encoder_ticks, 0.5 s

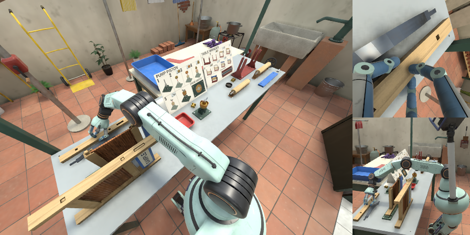R joints -11 65 49 46 59 -45, 640 298 854, -1 65 -76, 86 39 33, 25, tips 0 -32 146, 3 1 143, -22 14 146. Torso joints 277. Base. Head -41 52. Camera 30 161 1520, 47 -40 -79, -65 -76 0
1920,2790,2610,2577,2724,1536,25,0,-32,146,3,1,143,-22,14,146,277,0,0,2048,1583,2639

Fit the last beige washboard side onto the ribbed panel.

1955,2660,2767,2666,2767,1454,9,0,-22,142,-4,-2,138,-12,4,140,277,0,0,2048,1583,2639
